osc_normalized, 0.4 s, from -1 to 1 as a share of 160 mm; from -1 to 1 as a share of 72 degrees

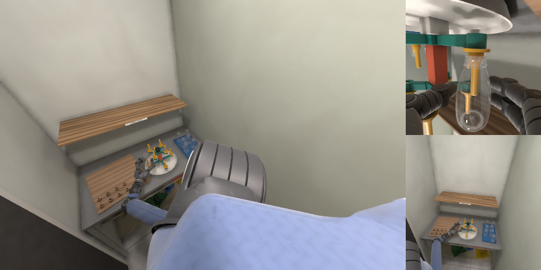R 693 -720 901, 22 -97 7, 97 22 2, 48, tips 0 -37 176, 15 31 178, -15 36 178. Base. Head -77 38. Camera 75 -91 1760, 18 -77 -62, -97 -23 0

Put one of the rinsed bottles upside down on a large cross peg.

[-0.004, 0.001, -0.029, 0.000, 0.000, 0.000, 0.56, 0.000, -0.013, 0.003, 0.000, 0.014, 0.004, 0.000, 0.014, 0.001, 0.000, 0.000, 0.000, 0.000, 0.000]
